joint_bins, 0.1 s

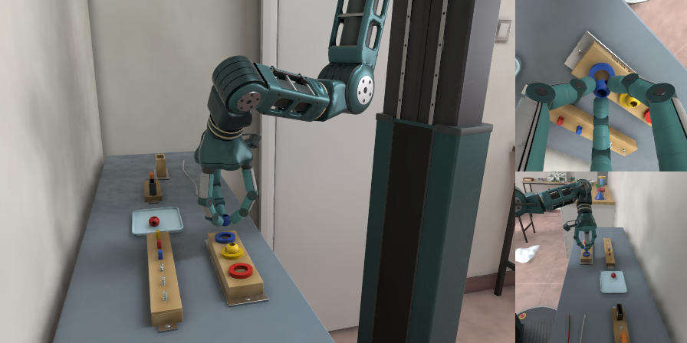R joints -15 6 96 -41 -110 -84, 401 17 70, 0 0 -100, 5 100 0, 16, tips 0 -16 152, 15 9 152, -14 8 152. Torso joints 833. Camera 668 640 347, -45 -85 -28, -88 47 1

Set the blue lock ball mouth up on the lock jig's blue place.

128 128 124 129 131 130 3 128 128 128 128 128 128 128 128 128 128
